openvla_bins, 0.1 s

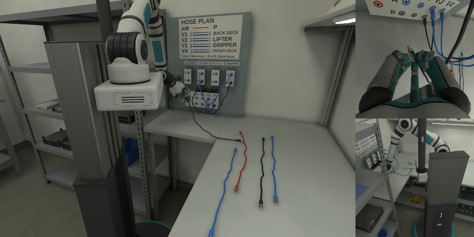R 64 -129 1299, 63 58 52, 25 48 -84, 10, tips 0 -13 147, 13 -4 146, 8 10 146, -8 10 147, -13 -4 147. Base. Camera 530, -2 -93 -37

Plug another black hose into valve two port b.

136 133 137 133 140 126 0 128 128 128 128 128 128 128 128 128 128 128 128 128 128 128 128 128 128
